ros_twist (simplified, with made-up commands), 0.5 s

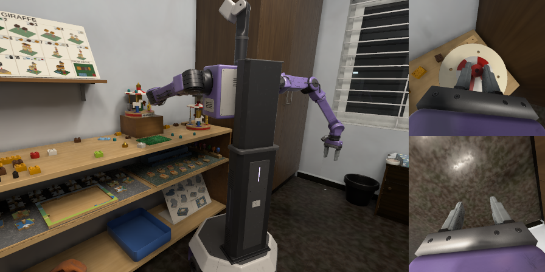R -15 -729 652, 0 0 -100, 100 7 0, 60. L 553 9 987, 66 -25 -71, -36 -93 0, 27. Base. Camera -896 618 1120, 88 -40 -24, -41 -91 3

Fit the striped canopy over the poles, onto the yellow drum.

right_twist: {linear: {x: 0.000, y: 0.000, z: 0.000}, angular: {x: 0.00, y: 0.00, z: 0.00}}
right_gripper: {position: 0.060}
left_twist: {linear: {x: 0.000, y: 0.000, z: -0.024}, angular: {x: 0.00, y: 0.00, z: 0.00}}
left_gripper: {position: 0.017}
cmd_vel: {linear: {x: 0.000, y: 0.000}, angular: {z: 0.000}}
